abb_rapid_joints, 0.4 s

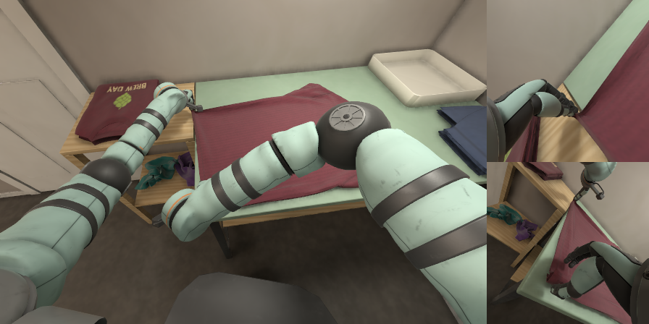R joints 104 -1 -101 95 80 -96 154, 359 160 30, 3 0 -100, 100 9 3, 46, tips 13 10 104, 18 68 106, 4 69 105. L joints 55 31 -19 53 32 -54 43, 736 323 41, 25 5 -97, -95 -17 -26, 0, tips 10 -40 104, 18 -38 104, 3 -43 107. Torso joints 226. Base. Camera 148 15 540, 57 11 -81, 15 -99 -2
T_ROB_R: MoveAbsJ [104.4,-1.4,-101.3,95.0,80.0,-96.4,154.1], vmax, fine, tool0;
T_ROB_R: g_MoveTo 45.9;
T_ROB_R: Set_thumb [12.7,10.0,104.2];
T_ROB_R: Set_index [17.7,68.3,105.7];
T_ROB_R: Set_middle [3.6,68.8,105.3];
T_ROB_L: MoveAbsJ [55.3,31.3,-18.8,53.4,32.0,-54.0,43.1], vmax, fine, tool0;
T_ROB_L: g_MoveTo 0.0;
T_ROB_L: Set_thumb [9.7,-40.3,104.1];
T_ROB_L: Set_index [18.0,-37.8,104.0];
T_ROB_L: Set_middle [3.4,-43.1,107.1];
Set_torso [226.5];
Set_base [0.0,0.0,0.0];

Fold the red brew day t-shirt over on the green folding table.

T_ROB_R: MoveAbsJ [108.5,0.9,-98.2,98.5,84.2,-98.9,154.9], vmax, fine, tool0;
T_ROB_R: g_MoveTo 46.3;
T_ROB_R: Set_index [17.8,68.0,105.7];
T_ROB_R: Set_middle [3.7,69.5,105.1];
T_ROB_L: MoveAbsJ [55.3,31.3,-18.7,53.3,32.0,-54.0,43.2], vmax, fine, tool0;
T_ROB_L: g_MoveTo 0.3;
T_ROB_L: Set_thumb [16.9,-72.3,86.0];
T_ROB_L: Set_index [14.4,-19.4,93.2];
T_ROB_L: Set_middle [4.4,-29.0,98.7];
Set_base [0.0,0.1,0.0];
